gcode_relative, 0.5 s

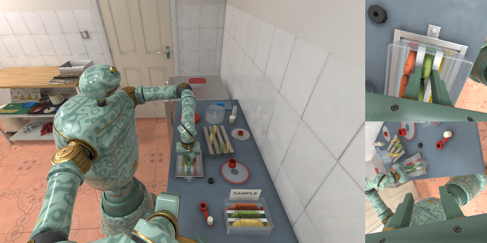R 483 -349 307, -2 71 -71, 0 -71 -71, 46. L 453 26 60, 2 -1 -100, -99 -17 -1, 19. Base. Camera 574 -596 790, -18 78 -59, 98 20 -4

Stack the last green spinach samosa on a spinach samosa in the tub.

T2 G91 G1 X10.9 Y13.9 Z77.2 A-1.8 B-0.5 C0.3 S24.6
